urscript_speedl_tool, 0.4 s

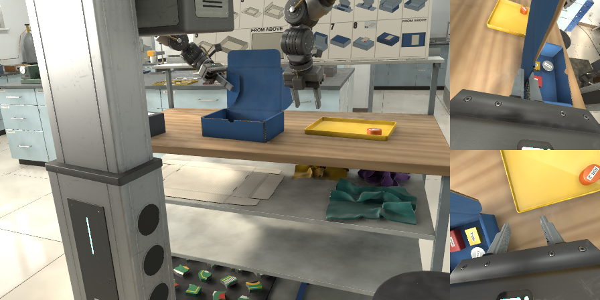R 249 220 1168, 22 92 33, 83 0 -56, 58. L 13 182 1375, 68 56 -47, -54 -4 -84, 6. Base. Camera 331, -2 29 96, 100 5 0

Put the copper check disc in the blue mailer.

speedl(in_tool([0.101, 0.240, 0.055, -0.07, 0.00, 0.16]), a=5) # right
rq_move(120) # right
speedl(in_tool([0.000, 0.000, 0.000, 0.00, 0.00, 0.00]), a=5) # left
rq_move(255) # left
set_base([0.000, 0.000, 0.000])
